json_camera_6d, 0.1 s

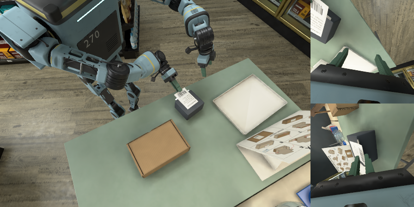R 133 -76 977, 58 81 10, -24 6 97, 15. L 281 -190 949, 30 54 79, 45 -81 39, 80. Base. Camera 1703, -7 -47 -88
{"right": {"position": [0.133, -0.076, 0.977], "rotation": [-0.774, 0.589, -0.231, -0.245, 0.058, 0.968], "gripper": 0.015}, "left": {"position": [0.281, -0.190, 0.949], "rotation": [-0.844, -0.235, 0.483, 0.447, -0.806, 0.388], "gripper": 0.080}, "base": [0.000, 0.000, 0.000]}

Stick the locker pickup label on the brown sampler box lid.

{"right": {"position": [0.134, -0.075, 0.975], "rotation": [-0.775, 0.589, -0.229, -0.241, 0.060, 0.969], "gripper": 0.000}, "left": {"position": [0.282, -0.190, 0.949], "rotation": [-0.844, -0.235, 0.483, 0.447, -0.806, 0.388], "gripper": 0.080}, "base": [0.000, 0.000, 0.000]}
